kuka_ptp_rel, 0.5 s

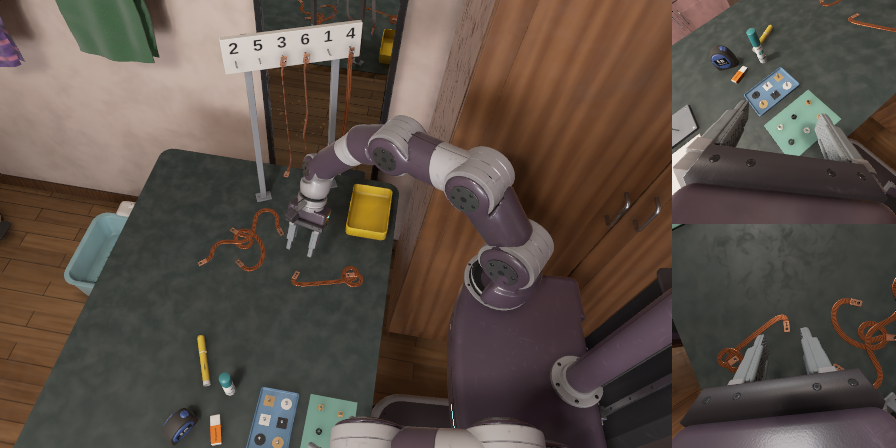R joints 34 45 41 59 35 47 46, 476 -350 110, 15 41 -90, 96 -28 3, 46. L joints 1 38 49 125 -27 -77 138, 351 95 132, 64 -43 -64, -73 -61 -32, 94. Torso joints 782. Camera 377 301 1181, 1 -56 -83, -100 -9 4

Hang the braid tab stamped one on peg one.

R: PTP_REL {A1 -0.54, A2 10.53, A3 -1.85, A4 -6.37, A5 4.45, A6 1.14, A7 -0.01}
